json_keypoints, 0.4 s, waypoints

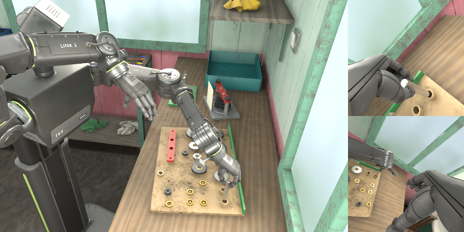R 425 7 416, 0 0 -100, 100 0 0, 81, tips 13 -10 103, 18 89 104, 3 90 105, -11 90 102, -24 88 86. L 694 112 130, 0 0 -100, -99 -17 0, 9, tips 12 -27 104, 20 -49 105, 5 -49 104, -9 -35 47, -18 -35 42. Base. Camera 836 -567 883, -38 73 -57, 89 46 0
{"right": {"points": [424.9, 7.0, 536.4, 374.2, 6.8, 416.5, 474.8, 6.8, 416.2], "thumb": [12.5, -10.4, 103.3], "index": [17.8, 89.0, 104.3], "middle": [3.3, 89.6, 105.3], "ring": [-10.6, 89.9, 102.2], "little": [-23.7, 87.8, 85.8]}, "left": {"points": [693.6, 112.6, 250.0, 679.5, 109.9, 130.0, 708.1, 114.8, 130.0], "thumb": [12.4, -27.4, 103.8], "index": [20.1, -48.9, 105.4], "middle": [5.4, -49.2, 104.5], "ring": [-8.8, -35.3, 46.7], "little": [-18.4, -34.9, 42.5]}, "base": [0.0, 0.0, 0.000]}

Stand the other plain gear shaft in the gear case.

{"right": {"points": [424.6, 7.7, 536.4, 374.0, 7.5, 416.5, 474.6, 7.5, 416.3]}, "left": {"points": [608.0, 225.5, 275.7, 598.0, 222.7, 155.8, 617.6, 226.7, 155.7], "thumb": [13.5, -38.3, 100.6], "index": [18.8, -42.3, 103.2], "middle": [5.1, -44.5, 102.4], "ring": [-9.1, -35.5, 46.5], "little": [-18.1, -34.9, 42.4]}, "base": [0.1, 0.0, 0.000]}
